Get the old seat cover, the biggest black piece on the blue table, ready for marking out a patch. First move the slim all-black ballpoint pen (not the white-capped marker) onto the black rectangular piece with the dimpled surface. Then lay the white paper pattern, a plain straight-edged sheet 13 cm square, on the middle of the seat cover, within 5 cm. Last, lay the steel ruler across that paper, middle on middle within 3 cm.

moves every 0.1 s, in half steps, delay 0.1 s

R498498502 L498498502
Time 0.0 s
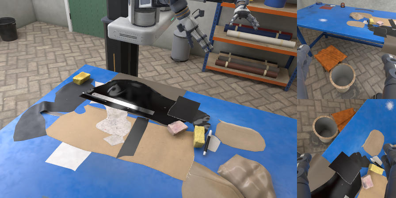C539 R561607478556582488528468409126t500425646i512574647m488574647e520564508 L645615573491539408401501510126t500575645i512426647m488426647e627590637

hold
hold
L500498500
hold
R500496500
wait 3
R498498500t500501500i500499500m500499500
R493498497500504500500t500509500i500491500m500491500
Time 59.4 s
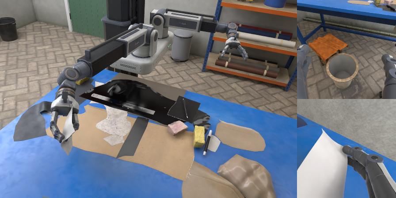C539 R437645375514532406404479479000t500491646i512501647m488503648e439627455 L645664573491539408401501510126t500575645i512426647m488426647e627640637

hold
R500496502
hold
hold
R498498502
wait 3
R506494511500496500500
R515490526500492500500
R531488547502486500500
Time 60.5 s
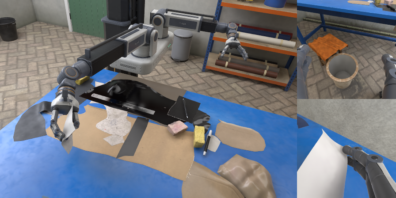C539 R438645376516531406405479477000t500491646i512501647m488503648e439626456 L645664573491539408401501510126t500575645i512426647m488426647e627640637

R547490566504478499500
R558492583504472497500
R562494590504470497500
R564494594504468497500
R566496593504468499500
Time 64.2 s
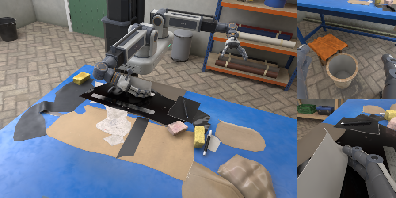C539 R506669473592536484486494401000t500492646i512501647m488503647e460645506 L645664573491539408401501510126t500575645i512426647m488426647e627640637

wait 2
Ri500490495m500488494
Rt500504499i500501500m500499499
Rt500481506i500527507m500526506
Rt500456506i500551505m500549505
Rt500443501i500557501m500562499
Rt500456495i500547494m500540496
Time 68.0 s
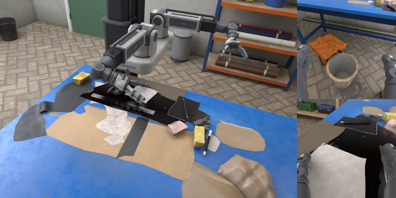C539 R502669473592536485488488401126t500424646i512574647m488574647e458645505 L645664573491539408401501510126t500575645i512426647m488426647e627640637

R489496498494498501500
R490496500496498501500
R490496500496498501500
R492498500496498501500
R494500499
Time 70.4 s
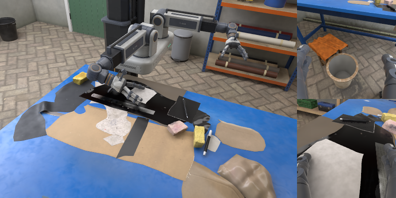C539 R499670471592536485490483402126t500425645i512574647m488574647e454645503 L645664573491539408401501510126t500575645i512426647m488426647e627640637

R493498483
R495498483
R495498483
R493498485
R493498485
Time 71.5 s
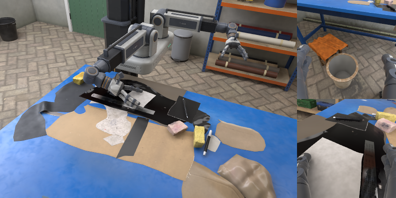C539 R496670464592536485490483402126t500425645i512574647m488574647e452646496 L645664573491539408401501510126t500575645i512426647m488426647e627640637

hold
R498486500t500504500i500497500m500496500
R496470501501502504500t500512500i500488500m500488500
R490452500505504513500t500512500i500488500
R484442501508506523500t500510499i500489499m500490499
R480446500511508528500t500507500i500489500m500490500
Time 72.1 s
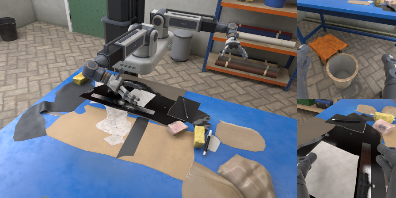C539 R495663464589542484489485402108t500437646i512562647m488563647e452639496 L645664573491539408401501510126t500575645i512426647m488426647e627640637

R475458499512510532500t500505500i500489500m500489500
R473468497513512534500t500505500i500488500m500488500
R473476499513512534500t500506500i500489497m500489499
R475482499513510534500t500508500i500488492m500489494
R475486497513510536500t500508500i500487486m500488489
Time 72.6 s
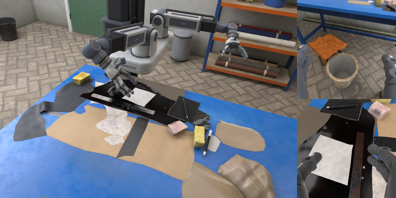C539 R487655463571568483484492402082t500446646i512544645m488546646e455619496 L645664573491539408401501510126t500575645i512426647m488426647e627640637

R475490497513510536500t500509498i500488487m500487486
R475494499513512536500t500509494i500490492m500489490
R475498499513512534500t500509491i500497497m500496495
R475500497513510534500t500510488i500497499m500498498
R475504497513510536500t500511489i500498500m500497499
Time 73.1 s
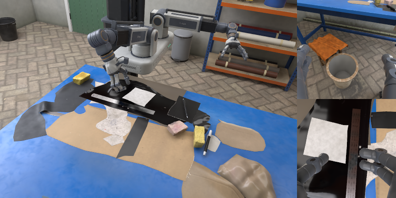C539 R480655462544589487476497403051t500461638i512529631m488529631e462608494 L645664573491539408401501510126t500575645i512426647m488426647e627640637

R477508496513510536500t500509493
R477512496513510536500t500502502i500498499
R475516497513510534500t500502503i500493498m500493498
R477526498512510532500t500499499i500499500m500499500
R479534498511510528500t500501497i500501501
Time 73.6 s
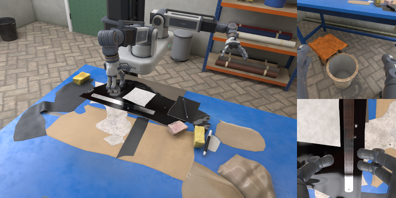C539 R473659461513599495467500405036t500470633i512524630m488524630e471605488 L645664573491539408401501510126t500575645i512426647m488426647e627640637

R486536499508506521500t500503497i500502501
R494530499502504512500t500502499i500502500m500502500
R498516500501502504500m500501500
Ri500501500
hold
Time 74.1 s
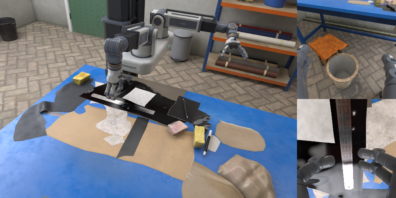C539 R470666461500600500463500407037t500472629i512526630m488526630e476611485 L645664573491539408401501510126t500575645i512426647m488426647e627640637

hold
R500500502
R500504502
R502506502
R502508502
R502508502
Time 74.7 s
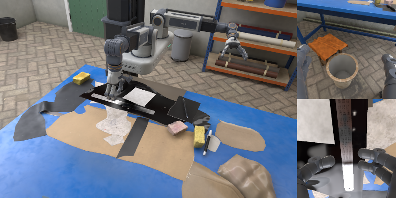C539 R470667461500600500463500407037t500472629i512526630m488526630e476611485 L645664573491539408401501510126t500575645i512426647m488426647e627640637

R500508500
R500508500
R500508502
R502508502
R502508502
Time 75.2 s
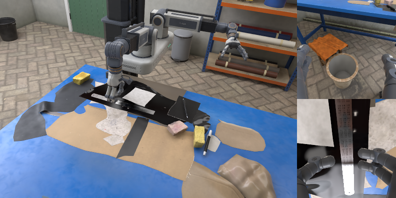C539 R471670461500600500463500407037t500472629i512526630m488526630e476614485 L645664573491539408401501510126t500575645i512426647m488426647e627640637

R500506500
R500506500
R500508500500498500500
R500508502
R500506502
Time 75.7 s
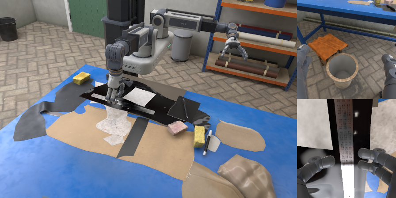C539 R471673461500600500464500407037t500472629i512526630m488526630e476616485 L645664573491539408401501510126t500575645i512426647m488426647e627640637

R500506502
R500508502
R498508502
R498506500
R500506500
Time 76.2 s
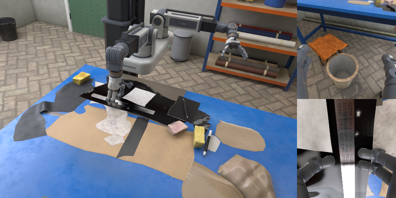C539 R471675461500600500464500407037t500472629i512526630m488526630e476618485 L645664573491539408401501510126t500575645i512426647m488426647e627640637

R500506500
R500508502
R500498502
hold
hold
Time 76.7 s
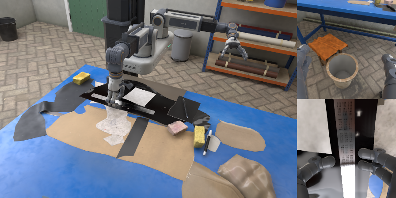C539 R471676461500600500464500407037t500473629i512526630m488526630e476619485 L645664573491539408401501510126t500575645i512426647m488426647e627640637

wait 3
Rt500501501i500499500
Rt500505500i500495500m500495500
R498500500
Rt500504500i500495500m500495500
Ri500495500m500495500
R500500500t500502500i500495500m500495500
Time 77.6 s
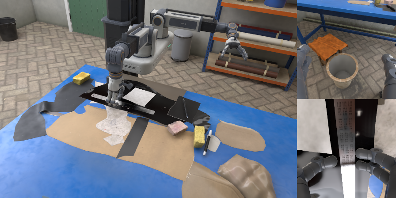C539 R471676461500600500464501407028t500476629i512522630m488522630e476619485 L645664573491539408401501510126t500575645i512426647m488426647e627640637

Rt500503500i500495500m500495500
Rt500503500i500495500m500495500
Rt500504500i500495500m500495500
Rt500499500i500499500m500495500
Rt500501500i500499500m500499500
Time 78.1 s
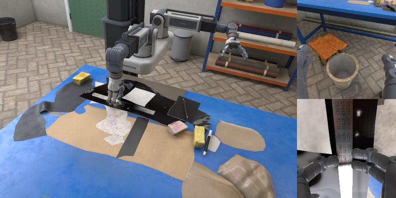C539 R471676461500600500464500407019t500479629i512516631m488515630e476619485 L645664573491539408401501510126t500575645i512426647m488426647e627640637

Rt500503499i500497499m500498499
Rt500504499m500498499
Rt500504499
Ri500497499m500497499
Rt500504499
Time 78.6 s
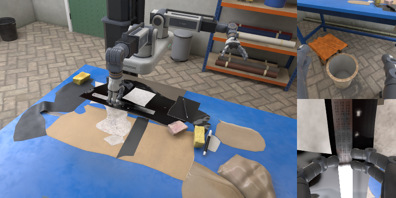C539 R471676461500600500464500407018t500480629i512515631m488514631e476619485 L645664573491539408401501510126t500575645i512426647m488426647e627640637

R500496500
R500490498
R499476494
R499462494
R506448497
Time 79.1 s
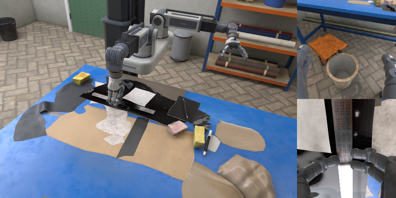C539 R471674460500600500464500407017t500480630i512514631m488514631e476617485 L645664573491539408401501510126t500575645i512426647m488426647e627640637

R517442503
R531446515
R542460527
R547478536
R550494539
